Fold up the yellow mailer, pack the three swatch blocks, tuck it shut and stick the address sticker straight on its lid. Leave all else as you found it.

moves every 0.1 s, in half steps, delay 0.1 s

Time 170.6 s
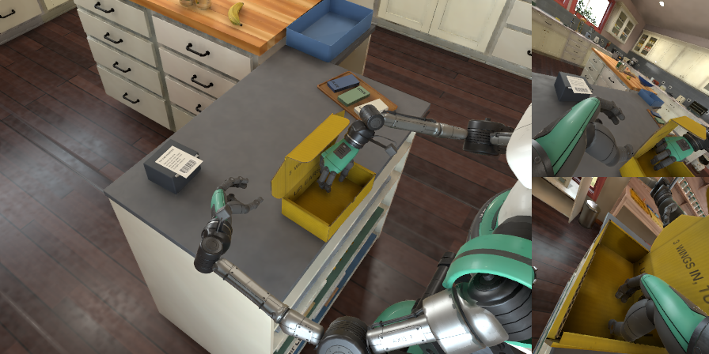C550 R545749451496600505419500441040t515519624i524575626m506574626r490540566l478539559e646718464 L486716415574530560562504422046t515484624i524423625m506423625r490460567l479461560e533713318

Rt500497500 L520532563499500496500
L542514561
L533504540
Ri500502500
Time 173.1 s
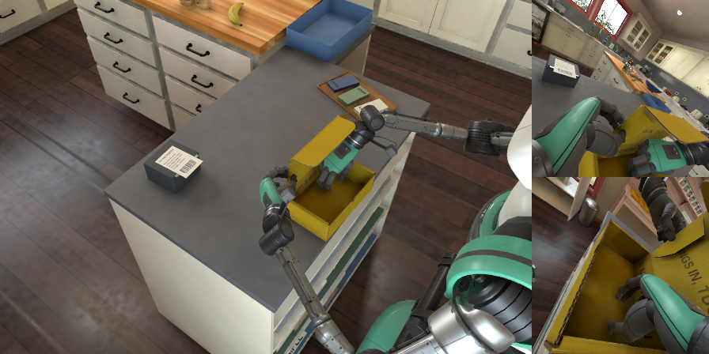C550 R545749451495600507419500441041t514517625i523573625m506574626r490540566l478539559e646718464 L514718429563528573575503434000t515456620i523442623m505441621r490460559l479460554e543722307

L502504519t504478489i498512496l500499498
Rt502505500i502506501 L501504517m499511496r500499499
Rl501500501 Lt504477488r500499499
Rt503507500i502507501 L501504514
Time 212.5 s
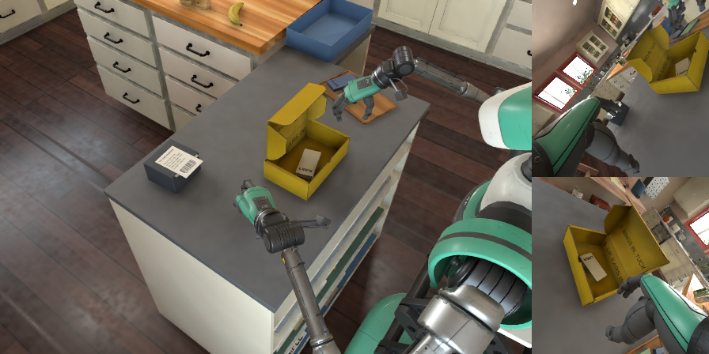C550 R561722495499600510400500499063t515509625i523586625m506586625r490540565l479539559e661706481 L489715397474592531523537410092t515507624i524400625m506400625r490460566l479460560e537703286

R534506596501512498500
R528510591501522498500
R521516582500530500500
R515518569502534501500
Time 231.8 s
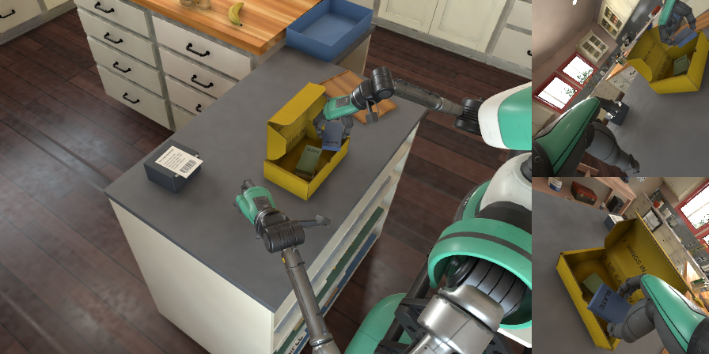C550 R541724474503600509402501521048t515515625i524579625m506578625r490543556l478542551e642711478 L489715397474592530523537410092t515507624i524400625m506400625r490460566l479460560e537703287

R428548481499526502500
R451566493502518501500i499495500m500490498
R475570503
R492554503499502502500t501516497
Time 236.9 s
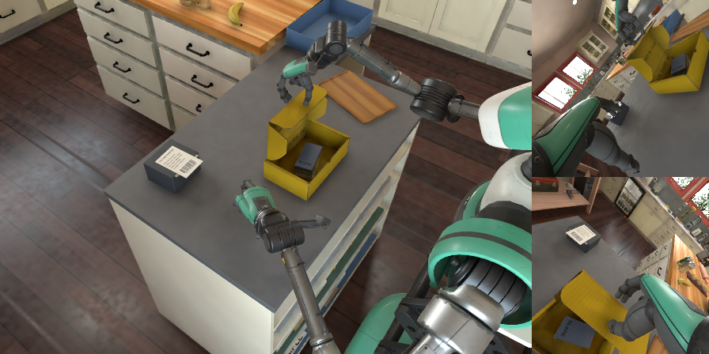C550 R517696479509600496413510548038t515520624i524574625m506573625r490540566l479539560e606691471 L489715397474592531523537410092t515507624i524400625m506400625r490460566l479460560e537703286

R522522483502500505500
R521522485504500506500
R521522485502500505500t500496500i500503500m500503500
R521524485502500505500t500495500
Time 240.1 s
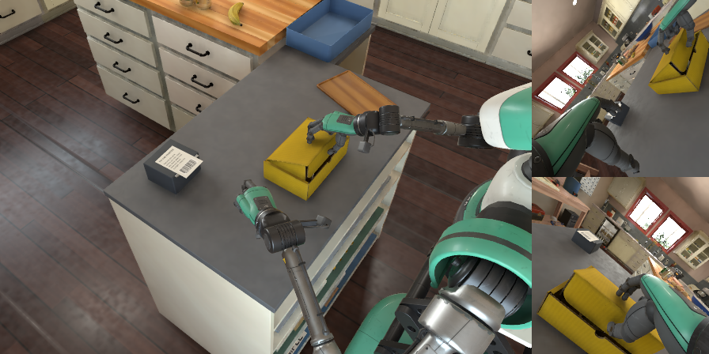C550 R535726466474595515416470545050t515515625i524581626m506580625r490541563l478539558e645720472 L489714397474591531523537410092t515507624i524400625m506400625r490460566l479460560e537703287

R496504500481500466500
R498504499483500467500
R500508500483500467500
R500512500483500467500i500499500
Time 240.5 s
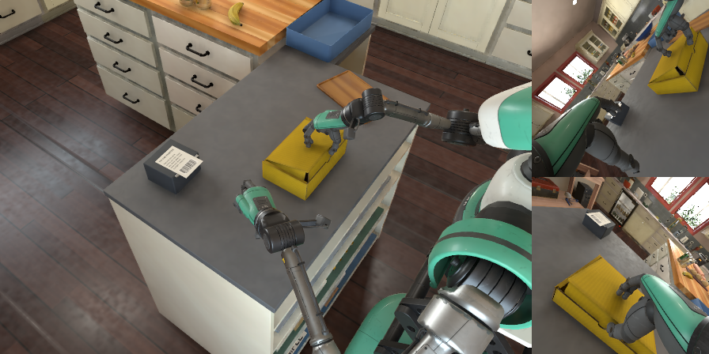C550 R535727465499600502412498547052t515514625i524582626m506582625r490541563l478539558e633716472 L489715397474592530523537410092t515507624i524400625m506400625r490460566l479460560e537703287

R500516500486500475500
R501518498492500484500i500498500
R501516498
R500512500i501497500
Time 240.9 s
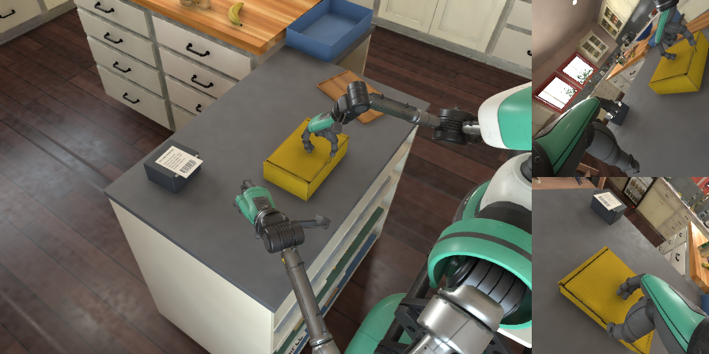C550 R535730465515599493413517547051t515515625i524581625m506581625r490541563l478539558e626714471 L489715397474592530523537410092t515507624i524400625m506400625r490460566l479460560e537703286

R500510500
hold
R501490498
R502466501e490482509
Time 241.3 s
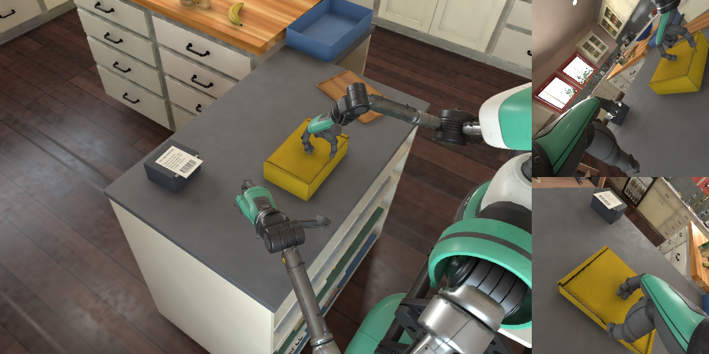C550 R535731465515599493413516547051t515515625i524580625m506581625r490541563l478539558e626714470 L489714397474592531523537410092t515507624i524400625m506400625r490460566l479460560e537703287

R513438499
R535426495t500499500i499501500
R535444495r500500501
R516474498
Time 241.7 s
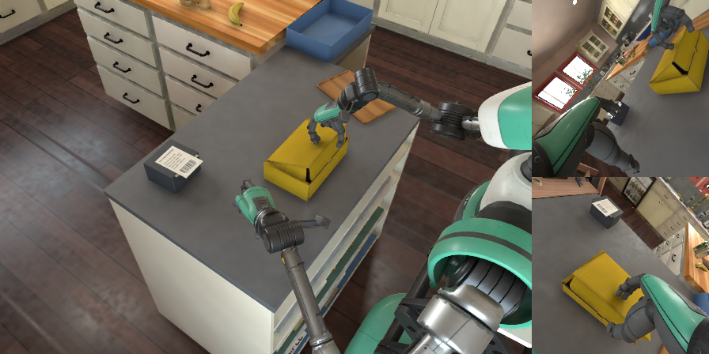C550 R540718464515599493413516547051t515514625i524579625m506581625r490541563l478539558e625710473 L489715397474592531523537410092t515507624i524400625m506400625r490460566l479460560e537703286

hold
hold
hold
Ri500501500
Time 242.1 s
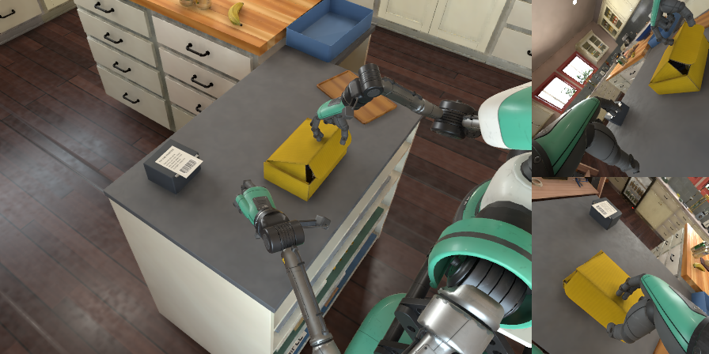C550 R541717464515599493413517547051t515514625i524580625m506581625r490541564l478539558e625710473 L489715397474592531523537410092t515507624i524400625m506400625r490460566l479460560e537703286

hold
hold
R490500503504500510500t500498500i501502500m500501500
R481502505510498519500t500494500i501507500m500506500
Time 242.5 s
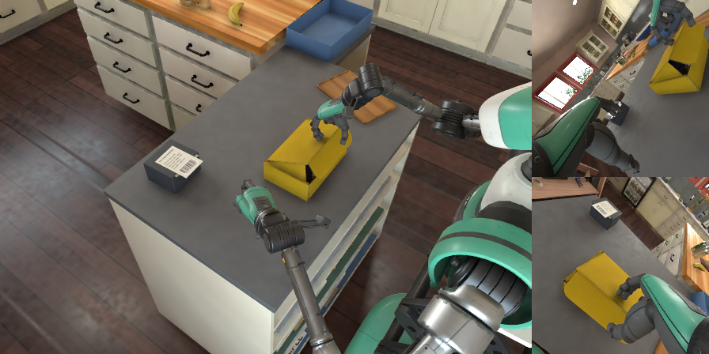C550 R540717464514599493413516547052t515514625i524581625m506581625r490541564l478539558e625710473 L489715397474592531523537410092t515507624i524400625m506400625r490460566l479460560e537703286

R479504504512498524500t500494500i500506500r500499501l501500501
R480504502512498524500m500505500
R488502502509498515500i499500500m500501500r500500501
Rl500500501
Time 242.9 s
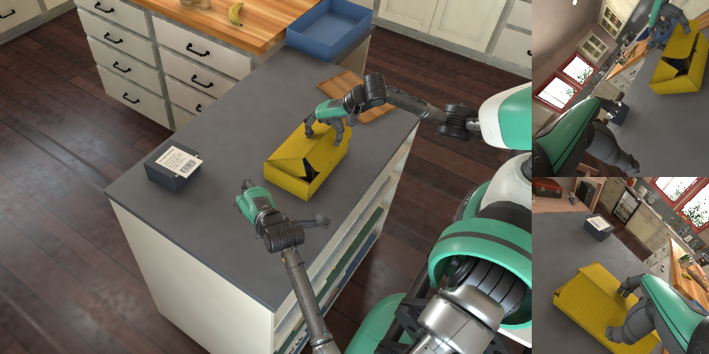C550 R535718465498600502411497546064t515508625i524587625m507587625r490540565l479539559e629712473 L489715397474592531523537410092t515507624i524400625m506400625r490460566l479460560e537703286

Rr500500501
hold
R500500500499500502500t500502500i500498500m500497500
R497504503503500508500t500504500m500498500
R496508505508500516500t500508500i500496500m500496500r500500498l500500498
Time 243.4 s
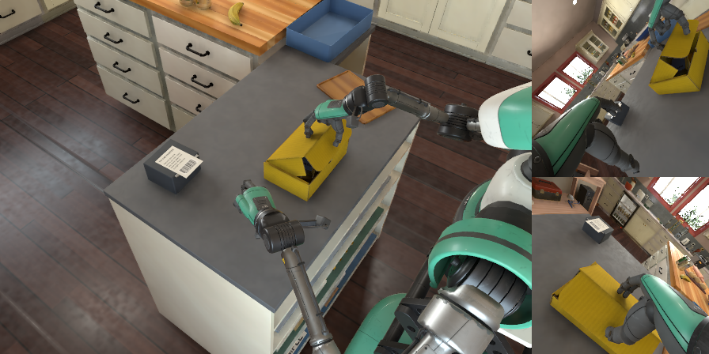C550 R535718465496600503411495546062t515508625i523586625m507585625r491540566l479539560e630713473 L489715397474592531523537410092t515507624i524400625m506400625r490460566l479460560e537703286

R496510505510500519500t500507500i500498500m500498500
R496510505508500516500t500507500i500496500m500497500r500500498l500500498
R498512504510500519500i500495500m500496500r499501498
R501514503511500520500t500505499i500494499m500496499
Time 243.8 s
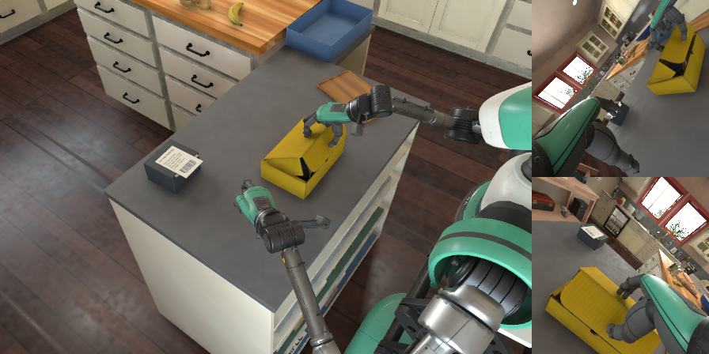C550 R533720467483598510413480545054t515513625i524583625m506582625r491540564l478539558e635715473 L489715397474592531523537410092t515507624i524400625m506400625r490460566l479460560e537703286

R508518497510502519500t500506499m500496499
R514520493508502516500t500507499i500495500m500496500
R515520491506500513500m500496500
R512520492505498509500t500505500i500495500m500496500
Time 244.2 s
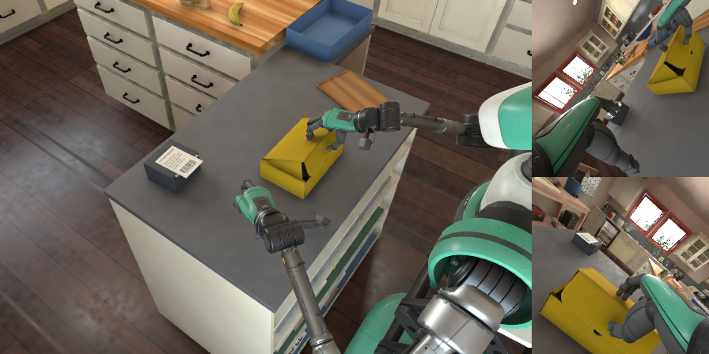C550 R535724466470594517417465543046t515518624i524579625m507579625r490541563l478539557e644719472 L489715397474592531523537410092t515507624i524400625m506400625r490460566l479460560e537703286

R511518494t500504500i499495500m500495500
R509514493t500504500i499495500
R506508496t500505499m500496499
Rl501500499
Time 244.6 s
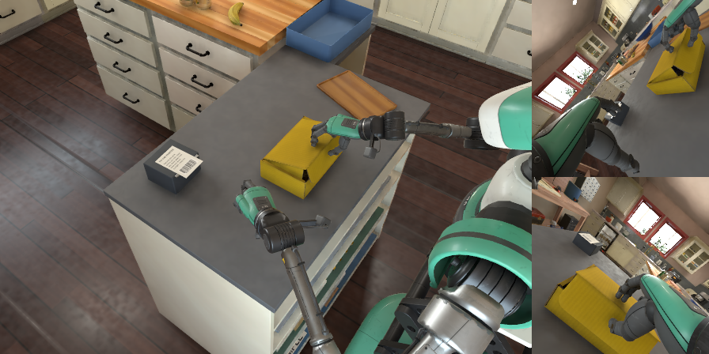C550 R537727465467593518417462542037t515522624i523574625m506575625r490541563l478539557e649721471 L489715397474592531523537410092t515507624i524400625m506400625r490460566l479460560e537703286

Rt500505499i500496499m500496499r500500499
Rl500501498
Rr500500498l500501498
Rm500497500r500501498 Li499499500m500506500
Ri500498500r500501498l501500498 Lt500502499i496497499m499527494
Rt500504500 Lt500504499i493496499m499549472
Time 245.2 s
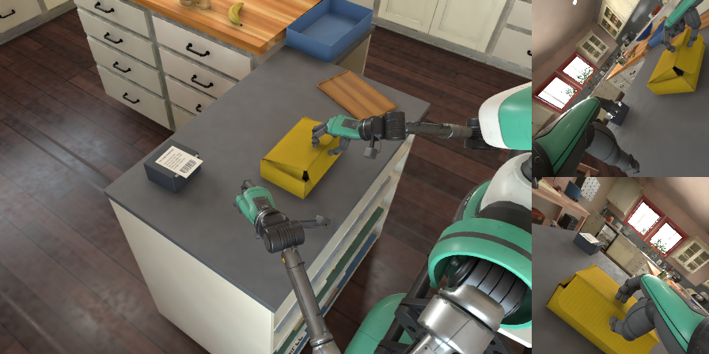C550 R537727465467593518417462542032t515525623i523571625m507572625r490541561l478540555e650721471 L489715397474592531523537410092t515507624i523399625m506402625r490460566l479460560e537703286

Rm500497500r500500499 Lt500505499i493496499m500545457
Ri500498500 Lm503525463
Rt500505499m500496499l500501500 Lm502507480
Ri500497500 Lm500502493
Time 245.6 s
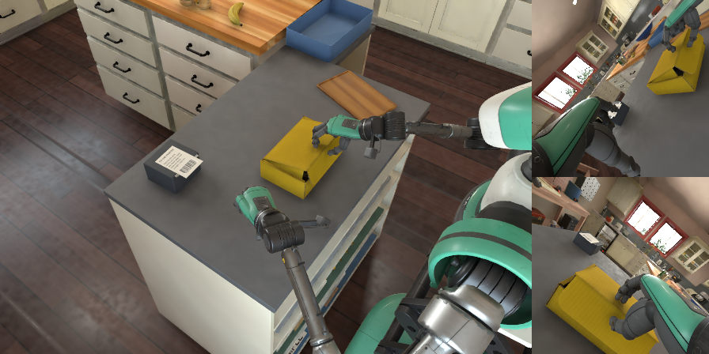C550 R537727465467593518417462542031t516525624i523570625m507571625r490542559l479540554e650721471 L489715397474592531523537410071t515512623i516395624m506455584r490460566l479460560e537703286

Lm500500495
hold
Rt500505499r500500499l500500499
Rt500503500i500499500m500499500 Lt500495501i500501500
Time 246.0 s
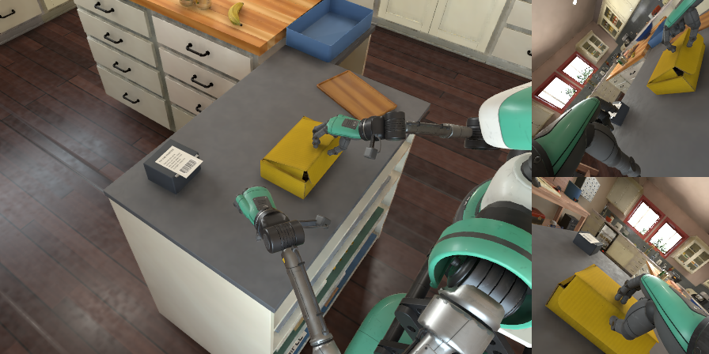C550 R537727465467593518417462542029t516526624i523569625m507570625r490542559l478541554e650721471 L489715397474592531523537410071t515512623i515396624m506456575r490460566l479460560e537703286

R497496501497500497500t500501500l501500500 L505504515502496490500t500491501i500505501
R497486503494500489500t500499500i500501500m500501500r500500501l500500501 L511508537505488478500t500492501i500505501
R494480504492500484500 L515510549508484471500t500494500
R494478504492500484500t500501500i500499500m500499500 L516512552508484469500i500498499
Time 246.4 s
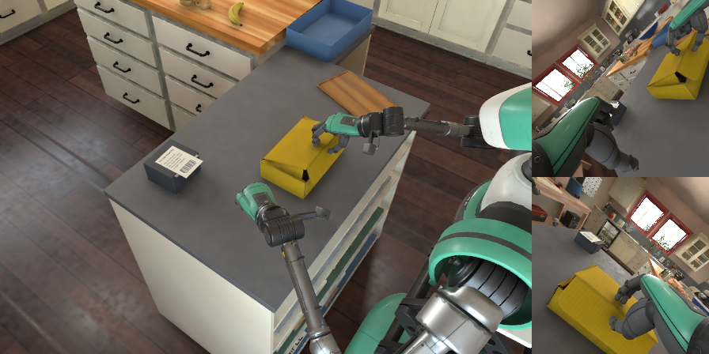C550 R537725465472595516416468543030t516525624i523570625m507570625r490542559l478541554e647720471 L491716402482593531532536412057t515503624i515406627m506456575r490460566l479460560e536706291

R491476505490500481500t500500499i500501500m500501500e454478512 L516512550508486469500
R486474507487500478500t500498500i500502500m500502500 L516512550508486469500i500496498
R481472510488500476500t500491500i500509500m500509500r500500501l501500501 L516512550508484469500
R480470511488500476500t500485501i500515500m500514501r500500502l501498503 L516512550508484471500t500498500i500493498
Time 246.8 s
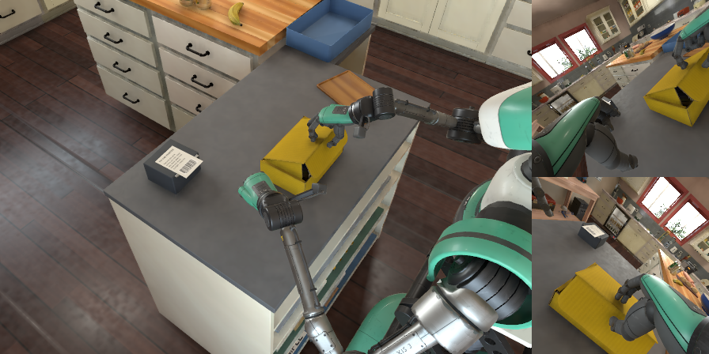C550 R535720466487599507412485545033t516524624i523571625m507572625r490542560l478541554e637716473 L495719414501593536550531419054t515501624i515407627m506456575r490460566l479460560e534713302

R485478509492500484500i500512500l501499504 L516514550506484470500t500487501i500503500m500500498r500500499l500500499
Ri500506500r500500502l500499504 L516514550508484469500t499500500i500495498m500501500r500499500l500501500
R502498501r500500502l500500502 L518512551508486469500t500504500i500495498r500500501
R502498501500500500500t500498500r500500502l500500502 L519512549508486471500m500500501r500500501
